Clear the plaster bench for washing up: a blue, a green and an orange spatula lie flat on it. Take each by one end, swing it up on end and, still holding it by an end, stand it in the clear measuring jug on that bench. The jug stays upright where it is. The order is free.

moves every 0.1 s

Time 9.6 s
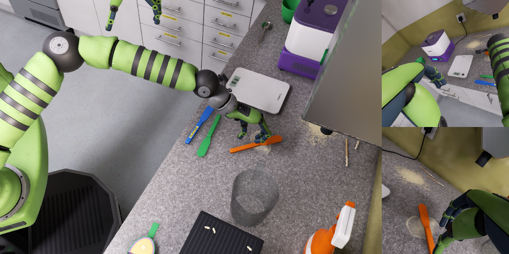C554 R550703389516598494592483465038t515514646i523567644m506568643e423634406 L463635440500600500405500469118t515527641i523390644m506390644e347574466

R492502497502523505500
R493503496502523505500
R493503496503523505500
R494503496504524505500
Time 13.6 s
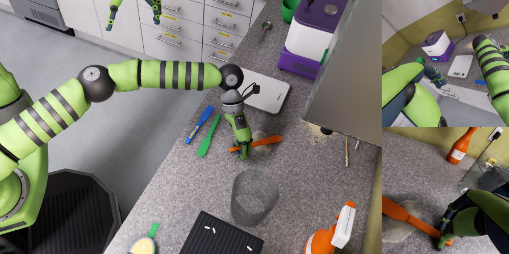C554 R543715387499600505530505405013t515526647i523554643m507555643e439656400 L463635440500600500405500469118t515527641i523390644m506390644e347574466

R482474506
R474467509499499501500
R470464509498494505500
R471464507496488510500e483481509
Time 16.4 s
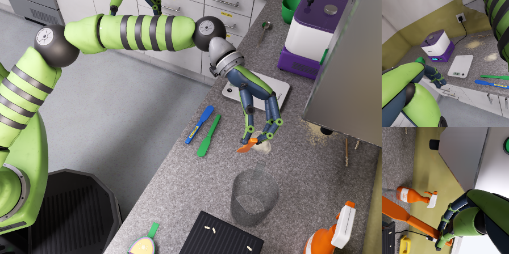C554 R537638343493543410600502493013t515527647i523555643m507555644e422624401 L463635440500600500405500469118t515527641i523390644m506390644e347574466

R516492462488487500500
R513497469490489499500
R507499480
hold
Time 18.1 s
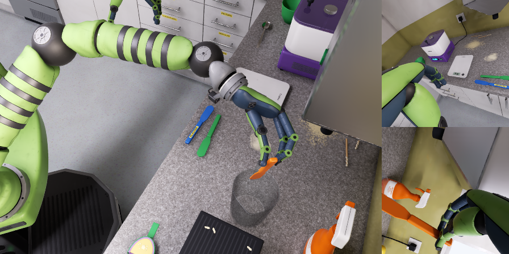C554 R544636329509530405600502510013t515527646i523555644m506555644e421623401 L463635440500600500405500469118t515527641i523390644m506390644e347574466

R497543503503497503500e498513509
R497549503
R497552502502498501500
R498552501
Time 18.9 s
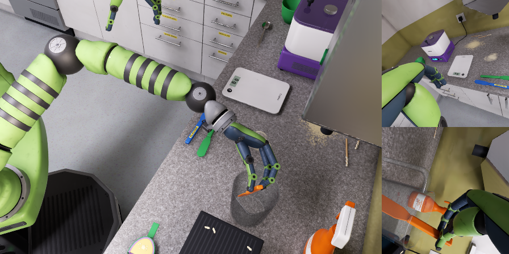C554 R543671331511533406599505514013t514527646i523555643m506555644e422638408 L463635440500600500405500469118t515527641i523390644m506390644e347575466

R499522499
R499512500
R499505500
hold
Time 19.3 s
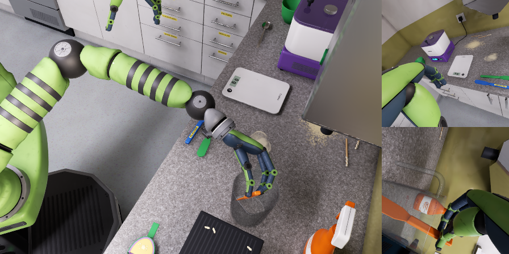C554 R543677331511533406599505514013t514527646i523555643m506555644e423642409 L463635440500600500405500469118t515527641i523390644m506390644e347575466

hold
R499499499
Rt501510500i499495498m500496499
Rt500503500i500498499m500499499
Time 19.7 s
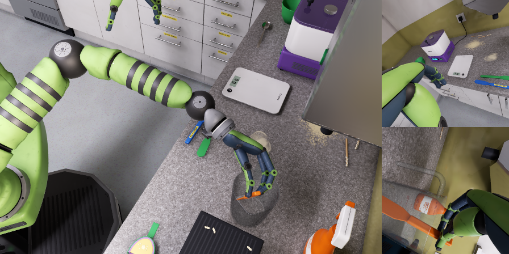C554 R543677331511533406599505514013t514527646i523555643m506555644e423642409 L463635440500600500405500469118t515527641i523390644m506390644e347575466

R499499498t500499500i500501500m500501500
Rt500499500i500501500m500501500
Rt500498500i500502500m500502500
Rt500498500i500502500m500502500
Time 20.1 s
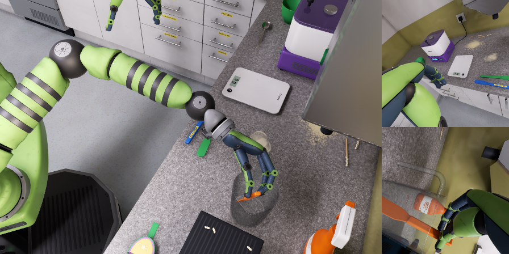C554 R543677330511533406599505514017t514525646i523557644m506557644e423642409 L463635440500600500405500469118t515527641i523390644m506390644e347575466

Rt500494500i500506500m500506500
Rt500490500i500510500m500510500
hold
R499498500t501495500 L498499500
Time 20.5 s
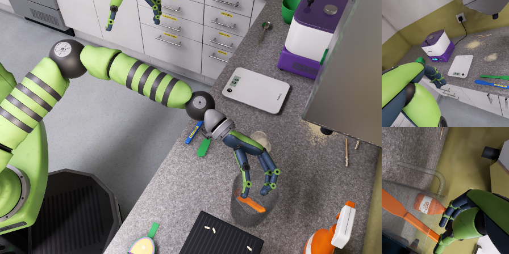C554 R543677330511533406599505514037t514515646i523567643m506567644e423642409 L463635440500600500405500469118t515527641i523390644m506390644e347575466

R497490505 L496499509
R495480513 L492499521
R489474526504503500500 L488499536
R482474537510506501500 L484499545
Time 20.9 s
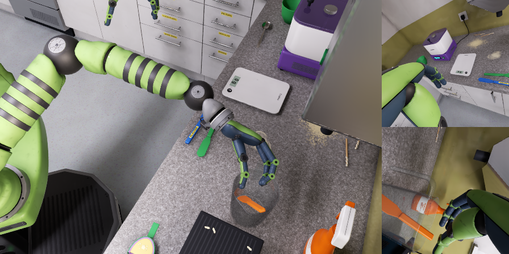C554 R541671336510536407599505512038t515515647i523567643m506567644e420639409 L460635448500600500405500469118t515527641i523390644m506390644e344575468

R476482547515509501500 L484499545
R472492550519511501500e481480502 L486499540
R471503550520511501500e483485503 L491500526
R472509548521512500500e485489503 L495499512
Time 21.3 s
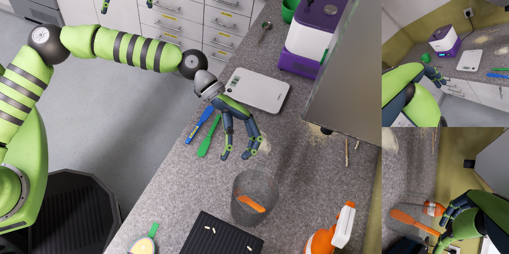C554 R531670354498555416600505501038t515515647i523567643m506567644e413631410 L456635461500600500405500469118t515527641i523390644m506390644e337575472

R472514545521512500500e486491503
R473516543521512499500e487493503
R474518539521512498500e487493503
R475520537521512497500e486493503
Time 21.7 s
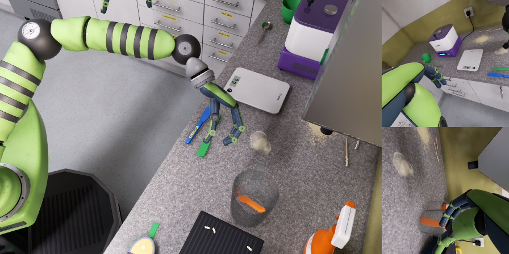C554 R521677370489574434599504488038t515515647i523567643m506567644e408628412 L455635462500600500405500469118t515527641i523390644m506390644e336575472

R475522534521512497500e486494503
R476523533521512496500e485495504
R478524529521512495500e485495504
R479524527521512495500e484495504
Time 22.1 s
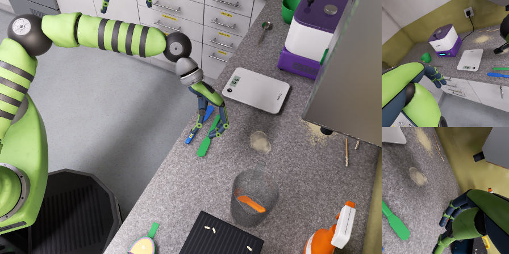C554 R514685381485587453597505476038t515515647i523567643m506567644e402626413 L456635462500600500405500469118t515527641i523390644m506390644e336575472

R481525523520512494500e485495503
R482525521520512494500e484495503
R484527517519512493500
R485529515519511492500
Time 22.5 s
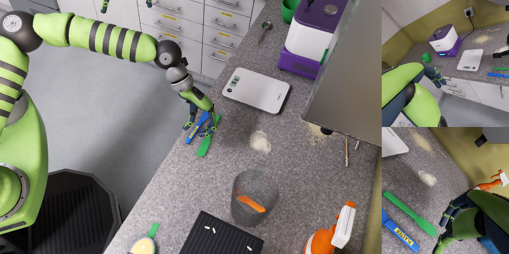C554 R507696392487597481592505462038t515515647i523567643m506567644e396624414 L456635461500600500405500469118t515527641i523390644m506390644e336575472

R487530511518511492500
R489531508517510492500
R492531505513508494500
R495532503508505496500
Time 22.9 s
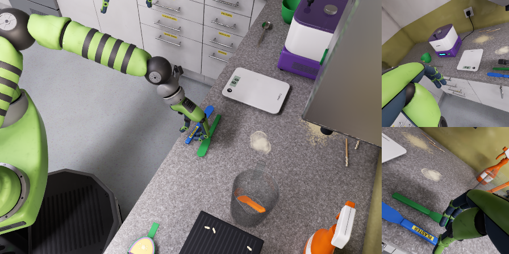C554 R504708396494600501588505453038t515515647i523567643m506567644e392623414 L455635461500600500405500469118t515527641i523390644m506390644e336575472

R497528501
R499522500
R499513499e502508503 L499499499
hold
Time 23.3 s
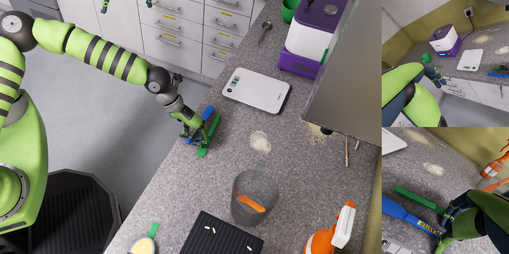C554 R504715396495600502588505452038t515514647i523567643m506567644e393625415 L456635462500600500405500469118t515527641i523390644m506390644e336575472

hold
R499501499
hold
Ri500501501
hold
L499499498
L499498497
hold
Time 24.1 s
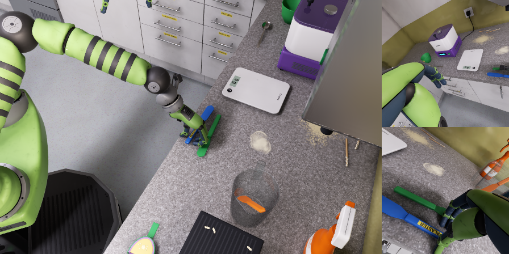C554 R504715397496600502588505452038t515514646i523567644m506567644e393626416 L455635461500600500405500469118t515527641i523390644m506390644e336575472

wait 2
Rt500502500i500499501m500498500
Rt500505500i500496500m500495500
Ri500495500m500495500
Rt500505500i500495500m500495500
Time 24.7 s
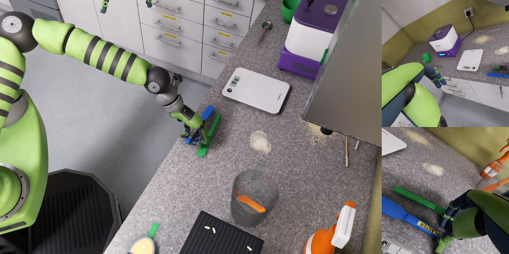C554 R504715397496600502588505452030t515518647i523564644m506563644e393626416 L455635461500600500405500469118t515527641i523390644m506390644e336575472

Rt500505500i500495500m500495500
Rt500505500i500495500m500495500
Rt500505500i500495500m500495500
Rt500505500i500495500m500495500
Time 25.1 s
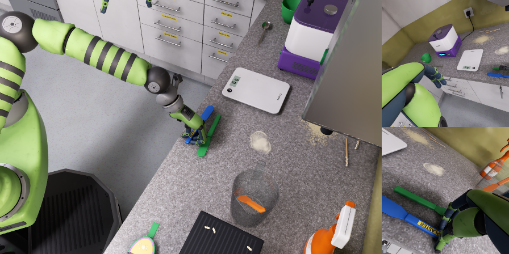C554 R504715397496600502588505452021t515522647i523559644m506558644e393626416 L455635461500600500405500469118t515527641i523390644m506390644e336575472

Rt500505500i500495500m500495500
Rt500505500i500495500m500495500
R499501498500500500500t500501500i500501500m500499499
Rt500506500i499498499m500498499
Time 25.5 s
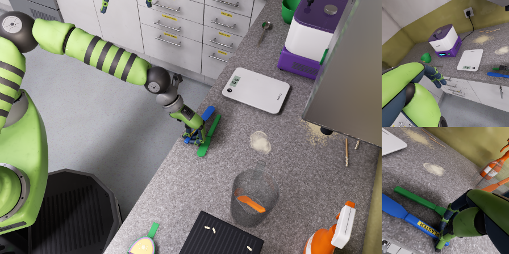C554 R504715397496600502588505452015t515524646i523555644m506554644e393626416 L455635461500600500405500469118t515527641i523390644m506390644e336575472

Rt500511500i499495498m500497498
Rt501515500i499493497m500496498
Rm500495498
Rt501515500i499493498
Ri499493498
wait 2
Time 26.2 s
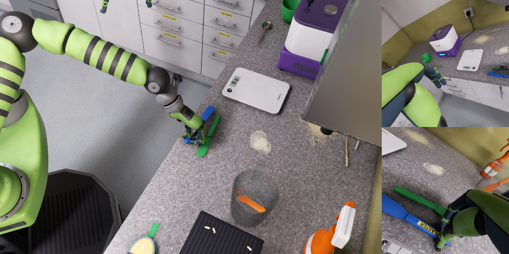C554 R503715397496600503588505452013t515526647i523554644m506554644e393626416 L455635461500600500405500469118t515527641i523390644m506390644e336575472

R500492498
R500483497
R502469495496498502500
R504459493492495504500
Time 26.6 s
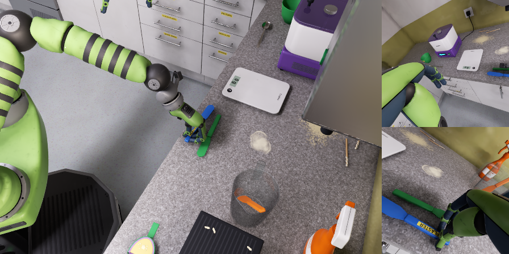C554 R504710396495600501588505452013t515526647i523554644m506554644e392624415 L456635461500600500405500469118t515527641i523390644m506390644e336575472

R507450489488493506500e504494496
R510445485485492507500e509495495
R512443481483491507500e513495493
R513443478482490507500e516494491
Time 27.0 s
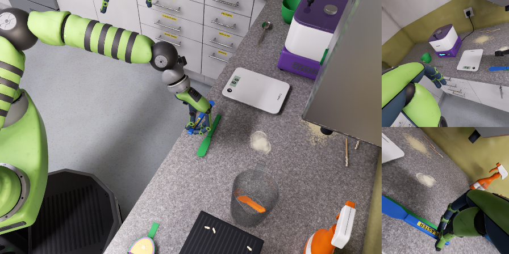C554 R507692391488598484592504460013t515526647i523554644m506554644e395622413 L455635461500600500405500469118t515527641i523390644m506390644e336575472

R514443475481490507500e517494490
R515444473481490507500e519494490
R516447472481490506500
R516450471481490506500
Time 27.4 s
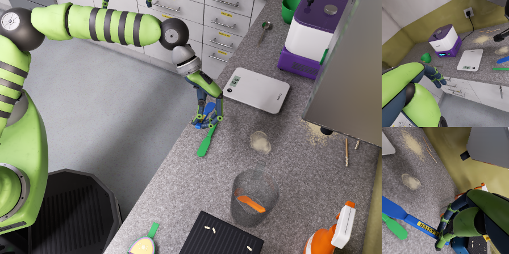C554 R511675382484592463595504469013t515526647i523554644m506554644e401619410 L455635461500600500405500469118t515527641i523390644m506390644e336575472

R516452469480490505500
R517453467480490504500
R518455465480490503500
R518457464480490503500
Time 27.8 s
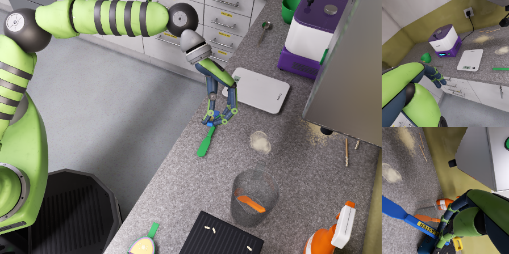C554 R518657371485579441598503480013t515526647i523554644m506554644e406617406 L455635461500600500405500469118t515527641i523390644m506390644e336575472

R519459461480490503500e514500492
R520461460480490502500
R521464457480490501500
R522466455480490500500
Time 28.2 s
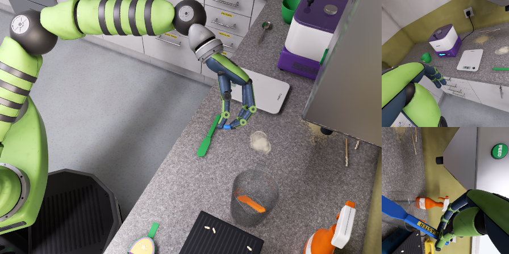C554 R525643356491562422600503491013t515526647i523554644m506554644e411617403 L455635461500600500405500469118t515527641i523390644m506390644e336575472

R522470452481491500500
R523475451482491500500
R522480452484492500500
R521486453486493499500
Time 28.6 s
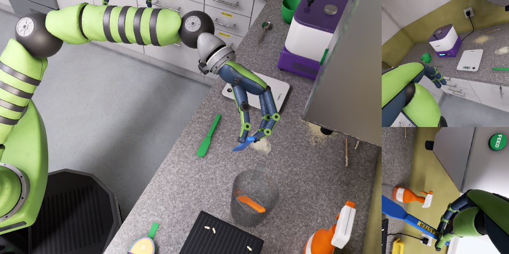C554 R534631340501543410600502502013t515526647i523554644m506554644e416616400 L455635461500600500405500469118t515527641i523390644m506390644e336575472

R519491458488494499500
R516495465491495499500e515507494
R510498478494497499500e510506497
R504499489e505505499
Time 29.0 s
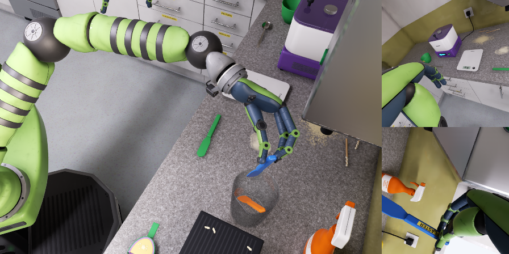C554 R542628326507531405600502508013t515526647i523554644m506554644e421617397 L455635461500600500405500469118t515527641i523390644m506390644e336575472

Re502502500
hold
hold
R498509499501499500500
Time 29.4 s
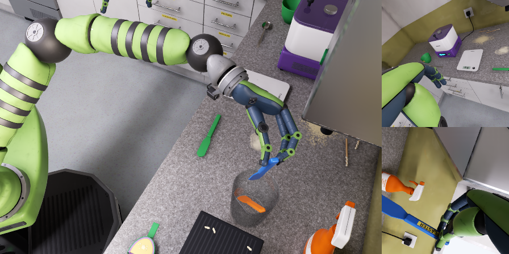C554 R542628324508529405600501509013t515526647i523554644m506554644e421618397 L455635461500600500405500469118t515527641i523390644m506390644e336575472

R497520499501498501500
R497533499501498501500
R497541500502497501500
R497547500
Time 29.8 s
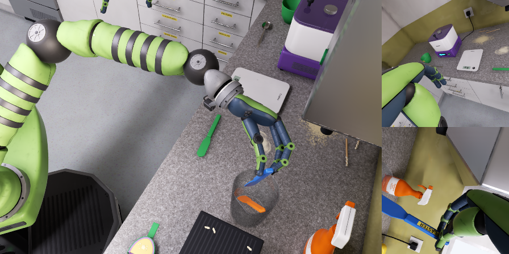C554 R542640324511531405599502512013t515526647i523554644m506554644e420620400 L455635461500600500405500469118t515527641i523390644m506390644e336575472

R496549499502498501500
R497550499
R498550499
R498549499t502513500
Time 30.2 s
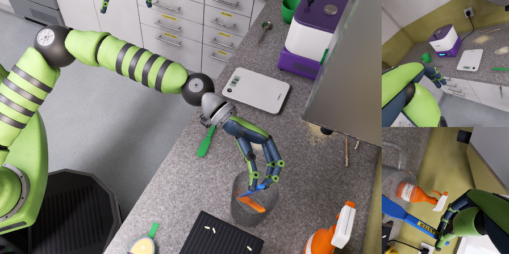C554 R541655324511532406599503513013t515526647i523554644m506554644e420627404 L455635461500600500405500469118t515527641i523390644m506390644e336575472

R498548499
R499542499
R499536499
R499527499
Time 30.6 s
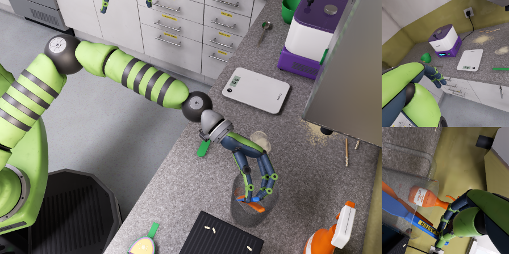C554 R541672324511532406599503513013t515526647i523554644m506554644e422637407 L455635461500600500405500469118t515527641i523390644m506390644e336575472

R499520499
R499511499
hold
hold
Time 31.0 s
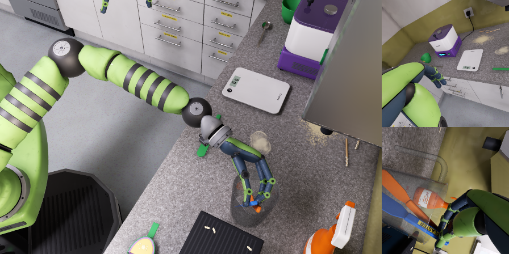C554 R541676324511532406599503513013t515526647i523554644m506554644e423640408 L455635461500600500405500469118t515527641i523390644m506390644e336575472

hold
Rt501510500i499495498m500496498
R499499498t500503500i500498499m500499499
Rt500499500i500501500m500501500
Rt500499500i500501500m500501500
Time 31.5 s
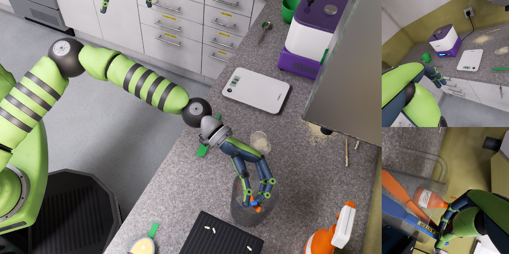C554 R541676324511532406599503513015t515525647i524555644m506555644e423640408 L455635461500600500405500469118t515527641i523390644m506390644e336575472

Rt500498500i500502500m500502500
Rt500498500i500502500m500503500
Rt500494500i500507500m500507500
Rt500490500i500511500m500511500
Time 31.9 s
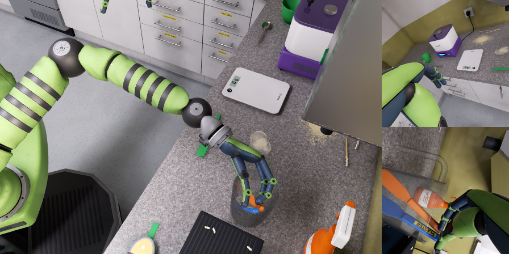C554 R541676324511532406599503513021t515522647i524558644m506559644e423640408 L455635461500600500405500469118t515527641i523390644m506390644e336575472

R499499500t500492500
R499492505
R498483512
R497476525503501500500e490490503
